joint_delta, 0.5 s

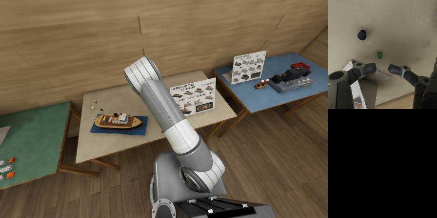R joints -37 51 -24 123 -26 -12 5, 562 74 48, 36 -10 -93, 60 79 15, 26, tips 0 -26 158, 30 125 157, 0 24 160, -30 125 157. Torso joints 887. Base. Camera 12 148 926, 57 -7 -82, -12 -99 0

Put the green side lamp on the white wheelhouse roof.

R501549496485510447491499t500500500i500500500m500500500r500501500
